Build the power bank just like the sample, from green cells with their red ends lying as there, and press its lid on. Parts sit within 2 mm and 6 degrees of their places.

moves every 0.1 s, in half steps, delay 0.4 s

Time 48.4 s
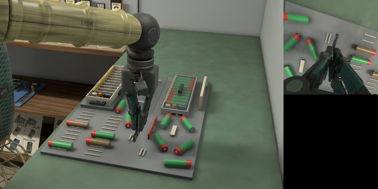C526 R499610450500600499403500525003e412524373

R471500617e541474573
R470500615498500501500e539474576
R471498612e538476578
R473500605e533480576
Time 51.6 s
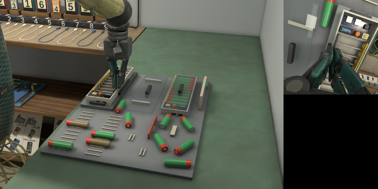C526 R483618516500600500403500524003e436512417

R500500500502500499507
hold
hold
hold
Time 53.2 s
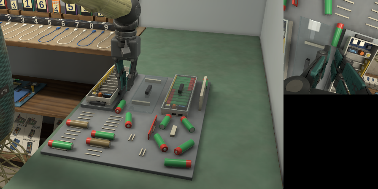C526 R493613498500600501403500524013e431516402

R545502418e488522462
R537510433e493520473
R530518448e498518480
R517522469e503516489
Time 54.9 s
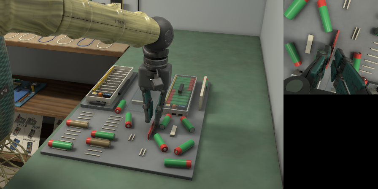C526 R511621464500600500403500525013e428527384

hold
R499500503500500500487
hold
hold
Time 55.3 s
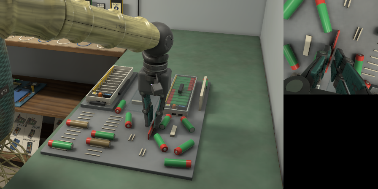C526 R511623464500600500403500525013e428528384

R500500500
hold
hold
R500486500
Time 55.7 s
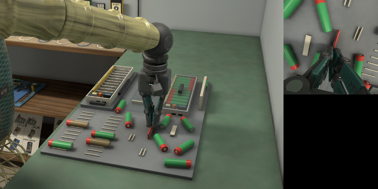C526 R511623464500600500403500525003e428528385

R499472504
R497460516
R493454530e498482513
R487456550e504480524
R481466571e510476539
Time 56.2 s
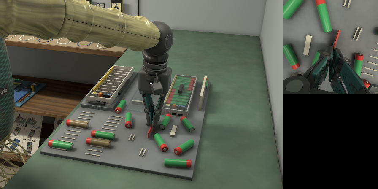C526 R511619464500600500403500525003e427527385

R476478594e519476553
R474490607e526478561
R471498612502498499500e529480564
R469500613e530482566
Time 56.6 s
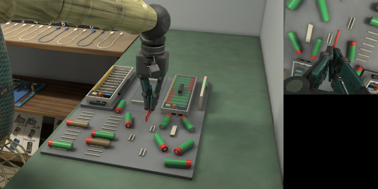C526 R508611477500600500403500525003e428522390

R469500613504500501500e529484569
R469500613504500501500e527486571
R471500612e526490574
R471500612e523490579
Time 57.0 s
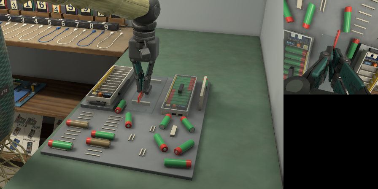C526 R502610499501600500403501524003e434517405

R473500605502500499500e520492575
R474500595e518492570
R480502580
R485506564
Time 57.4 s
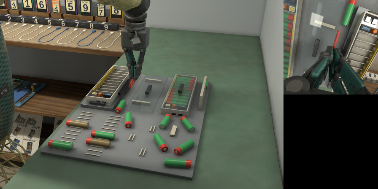C526 R496610524500600502403500524003e440514423

R488514542502500499500
R493516523
R497510509
hold
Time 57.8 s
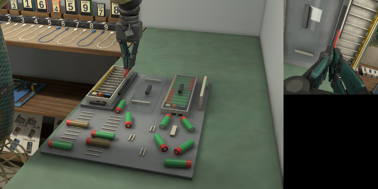C526 R491611542501600502403500524003e444513437

R500500500
hold
R500500500501500502500
R501500502502500506500
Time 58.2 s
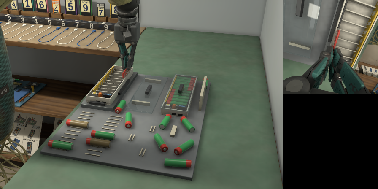C526 R490613545501600503403500524003e444513440

R501504502503500510500
R501510502
R503514501
R502510499
R504508499
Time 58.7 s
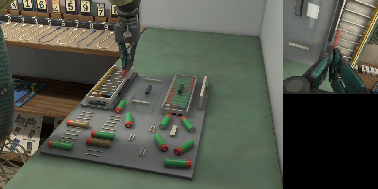C526 R490613545498600504403497524003e446515439

R504508499
R500508500
R499506498e504508492
R499502496e503508491
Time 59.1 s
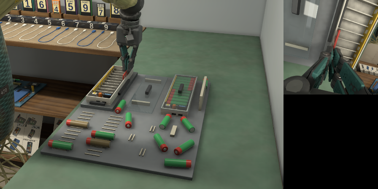C526 R491616545496600505403495524003e447517439

R499502496498500501500e501502504
R500504500494498502500
R499504503494498502500
hold
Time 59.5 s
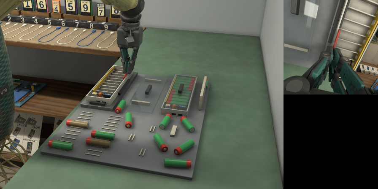C526 R491617545496600505403495524003e448518438

R500500500
hold
R501500502500500500510
R501500502500500500507
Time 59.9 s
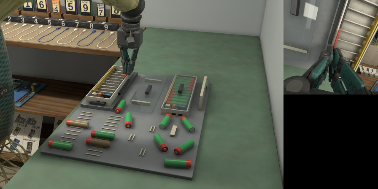C526 R491618545495600502403495524003e448518441

R500500500
hold
hold
hold
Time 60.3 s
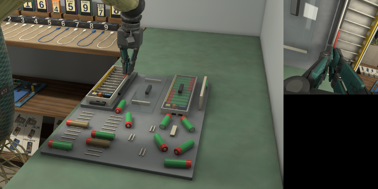C526 R491618545495600502403495524016e448518441

R501488496500500500516
R503476489
R507476468499498498500
R514484445
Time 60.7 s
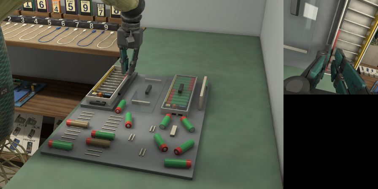C526 R491618545495600502403495524013e448518441

R518492425500496500500e489506434
R522498411500492500500e487514422
R525500397500488500500e483514415
R527498388499484498500e477516411
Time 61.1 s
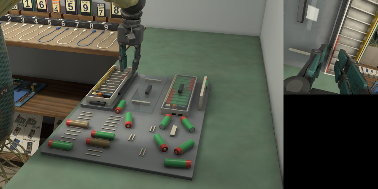C526 R492613538496600501403496523029e445516435

R527500382499480498500e475520409
R527502382497476499500e474524412
R528500384497474499500e472526414
R528498384499472498500e468528416
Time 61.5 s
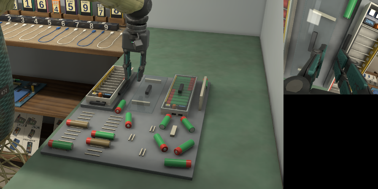C526 R498613513497600502401497513029e441519416

R529498381499472498500e465528419
R529500381497474497500e465530425
R528500384497476497500e465528430
R528498386499480498500e462526435
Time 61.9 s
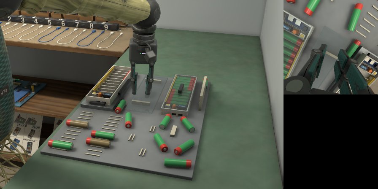C526 R504613490498600501400498495029e435525396

R527498390499486498500e465524444
R524502400497490499500e470524453
R520510418497494499500e478522463
R516518438500496500500
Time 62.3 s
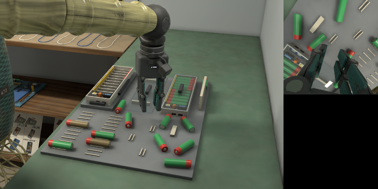C526 R511613460499600501403500476029e427531380

R511524463
R506524481
R503514495
hold
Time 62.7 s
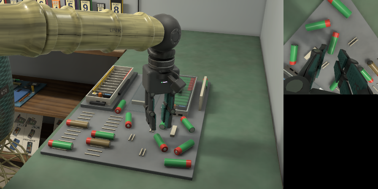C526 R514615445500600500404500471029e421537371

hold
hold
hold
hold
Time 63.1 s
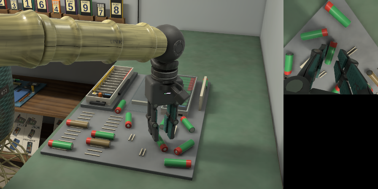C526 R515618442500600500404500471029e421538370

R499500503
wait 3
R500512500
R502526499
R502528499
R500520500
R498512501e503510495
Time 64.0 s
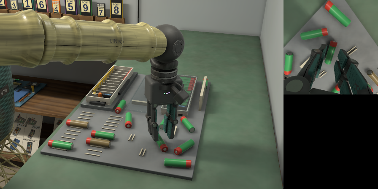C526 R515620442500600500404500471029e422538370

R499508503
hold
hold
R500500500500500500484
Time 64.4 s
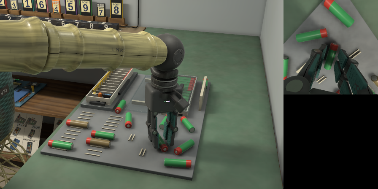C526 R515624442500600500404500471029e423541370

hold
R500500500
hold
hold
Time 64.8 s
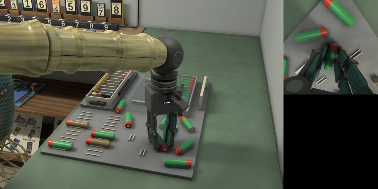C526 R515625442500600500404500471026e423541370

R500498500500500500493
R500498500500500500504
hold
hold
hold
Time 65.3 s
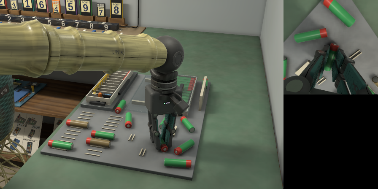C526 R515625442500600500404500471017e423541370

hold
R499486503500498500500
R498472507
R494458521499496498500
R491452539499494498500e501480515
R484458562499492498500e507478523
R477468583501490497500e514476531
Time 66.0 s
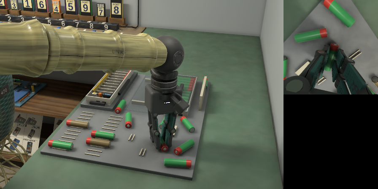C526 R515623442500600500404500471017e422540370

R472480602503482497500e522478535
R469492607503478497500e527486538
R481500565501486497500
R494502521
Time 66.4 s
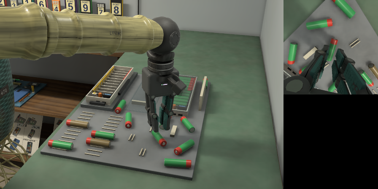C526 R512614453501600500406501466012e424534375

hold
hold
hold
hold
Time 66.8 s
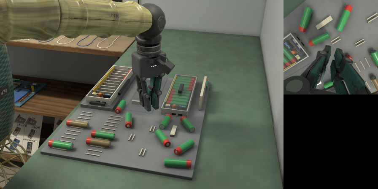C526 R508612470504600501411504455012e427532381

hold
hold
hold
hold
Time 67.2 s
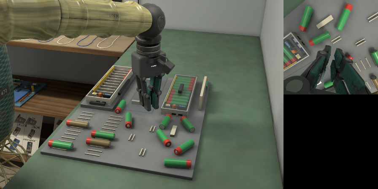C526 R508612470503600501411504455012e427532380

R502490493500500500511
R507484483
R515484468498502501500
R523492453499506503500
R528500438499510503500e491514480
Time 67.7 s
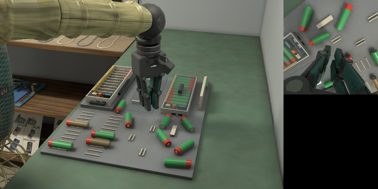C526 R508611469503600502411504455016e427532380

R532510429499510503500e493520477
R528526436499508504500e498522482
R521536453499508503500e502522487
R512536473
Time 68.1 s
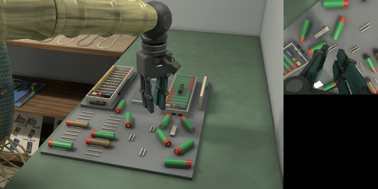C526 R512610459502600501409502459023e425533377

R505530488
R501516497498500501500
hold
hold
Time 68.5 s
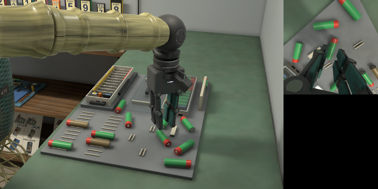C526 R517616448500600500407500464023e425538374

hold
hold
hold
R500514500500502500500
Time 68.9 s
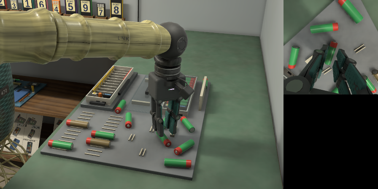C526 R517619448500600500407500464023e425538374

R500526500
R500526500502502499500
R500520500
R500514500
R501510502
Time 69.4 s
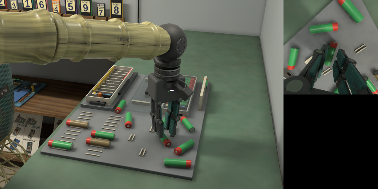C526 R517622448500600500406500465023e426539374

Re504508499
R500500500
hold
R500500500500500500490
